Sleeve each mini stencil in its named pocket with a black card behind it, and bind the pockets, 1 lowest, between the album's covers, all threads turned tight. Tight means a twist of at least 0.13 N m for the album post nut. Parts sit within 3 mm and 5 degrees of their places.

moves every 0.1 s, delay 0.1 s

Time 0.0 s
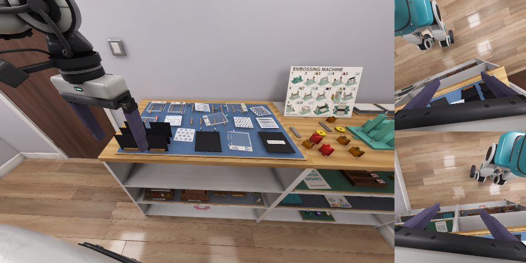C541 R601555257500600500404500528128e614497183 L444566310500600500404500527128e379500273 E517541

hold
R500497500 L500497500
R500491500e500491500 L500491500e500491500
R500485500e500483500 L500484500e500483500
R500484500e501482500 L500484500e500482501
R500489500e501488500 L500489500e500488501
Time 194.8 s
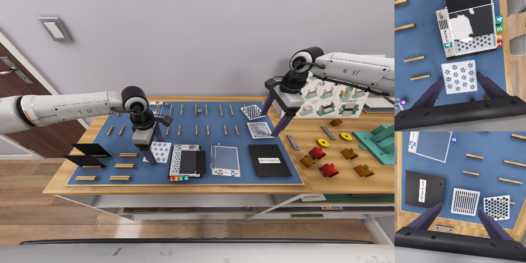C550 R576608350500600500495500600114e607529283 L452624322500600500497500400101e389542285 E500550

R519507511500500500500 L501502482500496500500e495498496
R509507506 L501502477e493496495
R503505502 L500502476
R500504500 L500502475
L500502475
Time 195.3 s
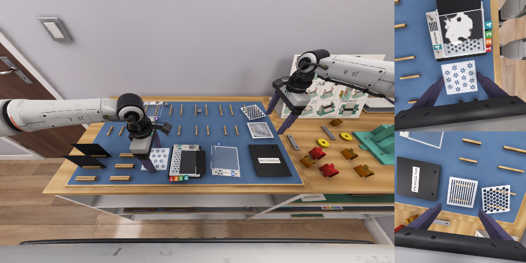C551 R583612354500600500494500600114e606532284 L453624313500600500501500400101e386541282 E500550

L500502476
L499502476
L499502476
L500502476
L500502476
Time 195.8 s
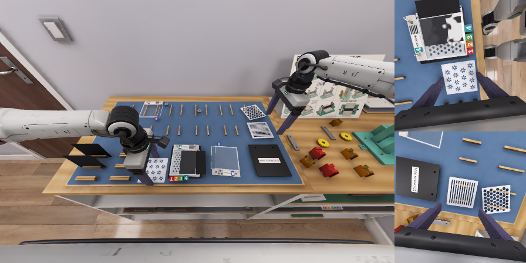C551 R583612354500600500495500600114e606532284 L453624301500600500501500400101e382542279 E500550

L500502478
L499502486
L499502492
L500502496
hold
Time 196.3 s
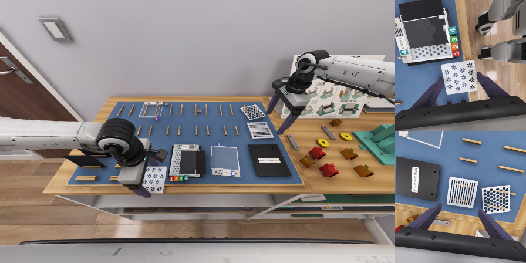C550 R583612354500600500495500600114e607532284 L453624292500600501501501400102e380543277 E500550

hold
hold
L500501501499500500512
hold
hold
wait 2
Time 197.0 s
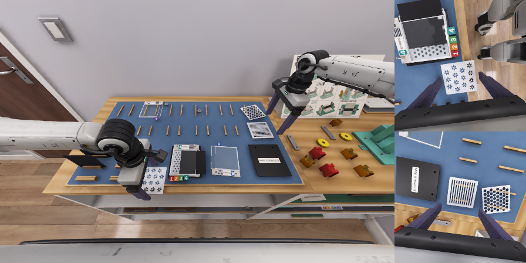C550 R583612354500600500495500600114e607532284 L453624292500600501501501400114e380543277 E500550

hold
R500503500 L500500502
R501507500 L500497502
R501513500 L498491502499499500500
R501518499 L496485502500497500500
R500519499 L491483502500493500497
R500517500 L486484503500489500500
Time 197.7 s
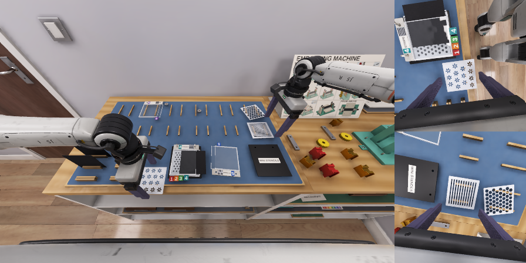C551 R583616354500600500495500600114e606534284 L452622292500600500502500400114e379541276 E500550

R500512500 L483485504500487500500
R500508500 L482487504500486500500
R500503500500500500482 L485489504500488500500
R500501500 L489492502500492500500
L493496501500495501500
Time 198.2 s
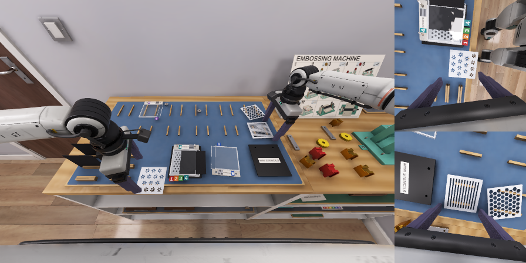C550 R583623354500600500495500600114e606537285 L443613294501600500526500403111e373538268 E500550

hold
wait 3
R500500500500500500496
hold
hold
R500497500 L496497501500497500500
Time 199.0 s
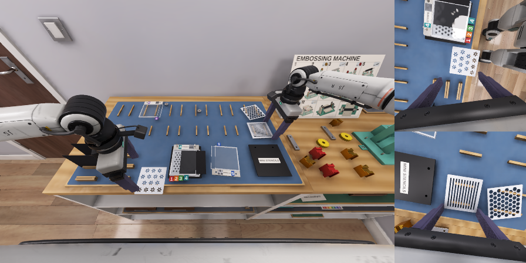C551 R583623354500600500495500600099e606537285 L442612294500600500530500405111e372537267 E500550

R499494500 L491493502500494500500
R494489498e501498500 L485489503500489500500e491492487
R486486495500500501500e503490498 L481486504500485500500e495495492
R474488490500500503500e501490499 L477484505500482500500e489494480
R463491486500501504500e502494498 L475483505500481499500
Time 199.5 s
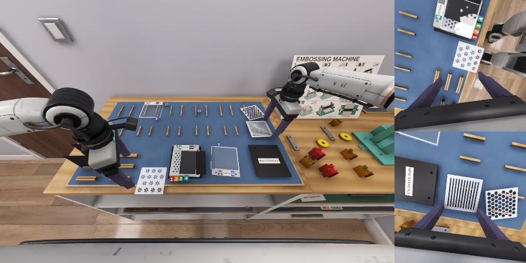C551 R580620353500600500495500600099e606535284 L436608295499600500545500411111e369536262 E500550

R456493484500501504500e499496501 L475482505500481500500
R453493484500501504500 L475482505500481501500
R453495483499501505500 L475484505500481500500
R453495483499501505500 L475486505500482500500
R452495482500501505500 L476489505500482500500
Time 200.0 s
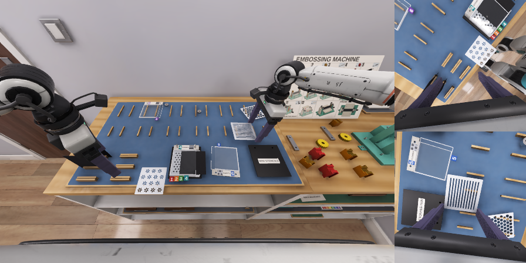C551 R557615344492600500497500600099e606533285 L422599298500600500574500433111e363533250 E500550

R452495482500501504500 L476492505500481501500
R452495483500501504500e486496510 L475493505500481501500
R453495483499501505500e485495510 L475494505500481500500
R455495484499500505500 L475494505500481500500
R458495485500500504500 L476494505500481501500
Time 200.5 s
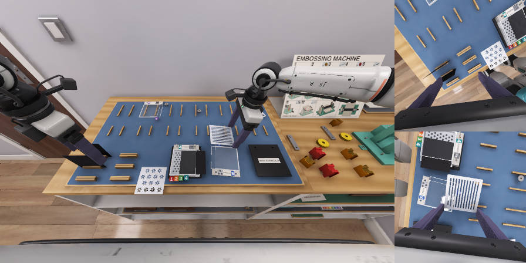C551 R530612334485599500499500600099e599530289 L408593301501600500593500464111e361533242 E500550

R470496489500501503500 L476494505500482501500
R482498493 L477496505500483500500
R490499497500500502500 L481500504500486500500
R496500499 L486504503500490501500
R499500499 L493506502500494501500
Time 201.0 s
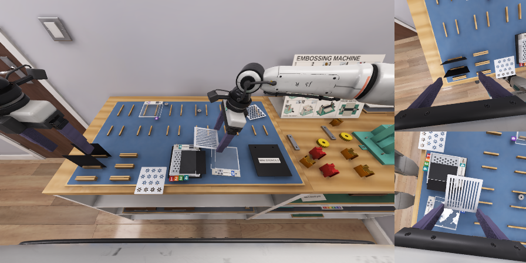C550 R516610329480598500499500600099e594530293 L396590303501600500600499494111e360534238 E500550

L498506501
L499504500
L500502499500500500500
hold
hold
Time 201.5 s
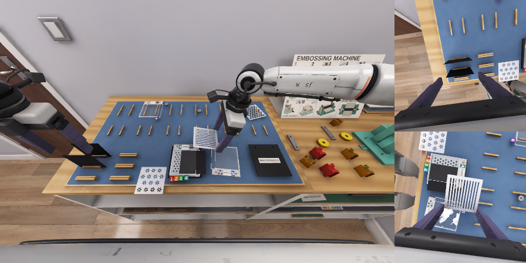C551 R515610328479598500499500600099e594530293 L393593303500600500600500502111e360534237 E500550

hold
R502500494500500497500 L500504500
R505499486500500494500 L499509499
R509498475500500490500 L499514498
R512499467499500487500 L499517499
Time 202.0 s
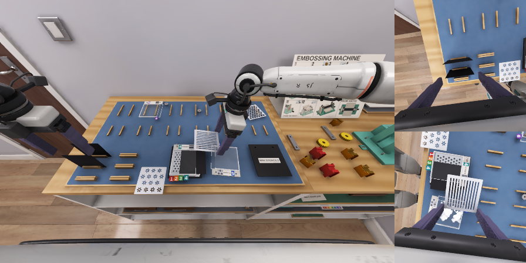C551 R517610324486599500500500600099e594529293 L393596303500600500600500502111e360534236 E500550

R512505466499500486500 L499516500
R511511471499500488500 L499513499
R508516480499499492500 L500508500
R504518489500499496500 L500504500500500500484
R502514495500500498500 L500502501
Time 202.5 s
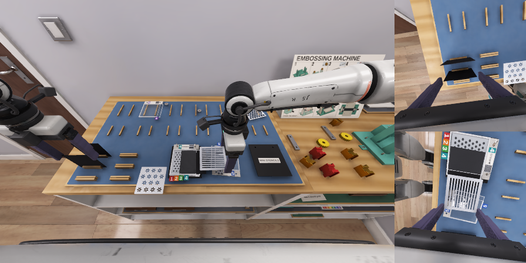C550 R523615309506600500499501600099e589526294 L393602303500600500600500502111e360535236 E500550

R500507498 L500501500
hold
R500501501
hold
R500500500 L500500500500500500495
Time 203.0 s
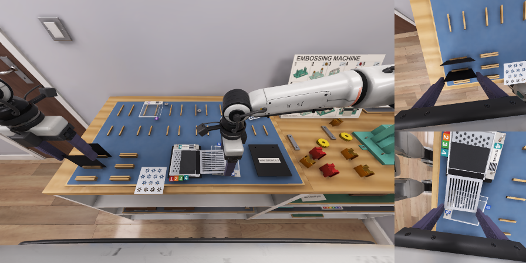C551 R523618309507600500499500600099e588527295 L393603303500600500600500502099e359536236 E500550

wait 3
R499501500 L500497500
R498501501 L501494500
R496502501500501500500 L504488500
R494502500 L510484500
R492502500e492498503 L522485500e501493511
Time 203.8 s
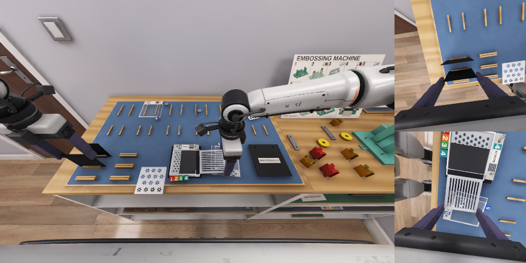C551 R522618309507600500500501600099e587528296 L394600303500600500600500502099e360535236 E500550

R490501500 L534488500500501499500
R488501500 L538493500500503498500
R487501500 L539497499500506495500
R486501501 L534498498500509492500
R484502500 L529498497501512490500
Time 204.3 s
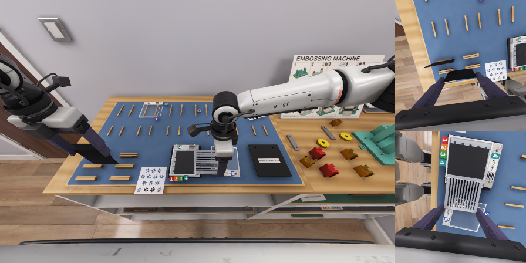C551 R517619309507600500500500600099e582528298 L409595303502600500600498498099e361533245 E500550

R483502500 L526499497502513489500
R483501500 L524500497502514489500
R483500500 L523500497502513489500
R485500500 L522499497502512490500
R489500500 L516499498502509492500
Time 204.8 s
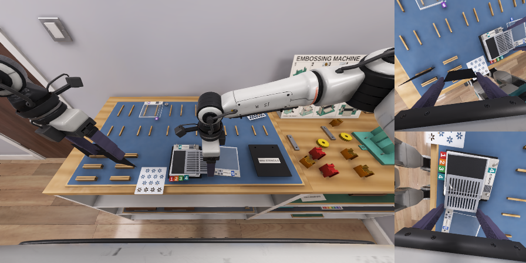C551 R507620309507600499500501600099e573529300 L426594301522597500594479472099e361534245 E500550

R493501500 L510500499502506495500
R496501500 L505500499
L502500500
R500500500
hold
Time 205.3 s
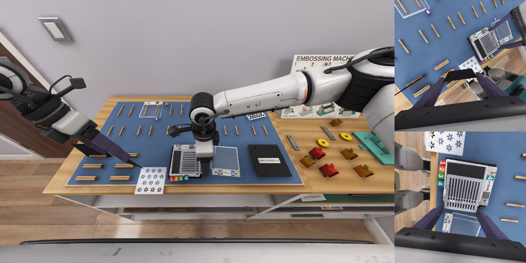C550 R503620309507600500500500600099e570530301 L431594301530595500589472463099e361534244 E500550

R500500500500500500513
hold
hold
hold
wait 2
L501500500500501499500
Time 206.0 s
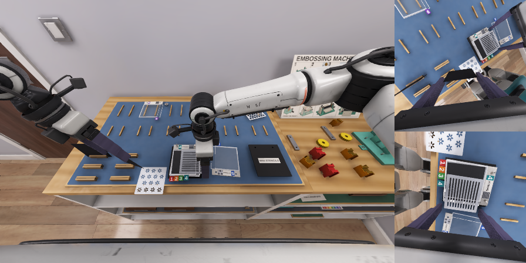C551 R503620309507600500500500600112e570530301 L431594301530595500589472463099e361534244 E500550

R501498500500500501500 L504500499501502498500
R503496500 L508500499502504496500
R507495499500501503500 L515500498503508494500
R510496498500501504500 L520500497504511491500
R511498499500501504500 L523500497505512489500
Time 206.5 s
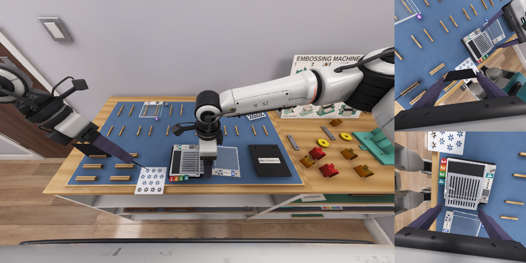C550 R505619309504600500500500600112e573529300 L435594300535594500584468456099e361535244 E500550

R509501499500501503460 L524501497506512489500
R505503499500500502460 L524501497507512489500
R500504500500500500460 L524501497507512489500
R495503500 L523501497507511489500
R491502500500500500470 L522501497507510490500
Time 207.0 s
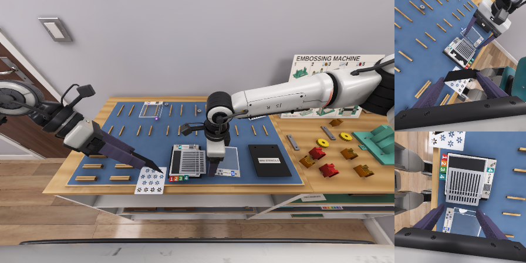C550 R508619308500600500502500600087e580530299 L449595299555583500561460432099e361537243 E500550

R489501500 L516501498505508492500e500500502
R488500500 L510501499504505495500
R488499500 L505500500
R489499501
R490500501
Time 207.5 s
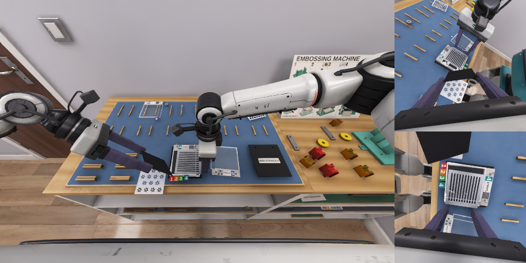C551 R503620308500600500502500600068e574531300 L456595298563577500550460423099e361538243 E500550

R492500500
R494500500
R496500500
hold
hold
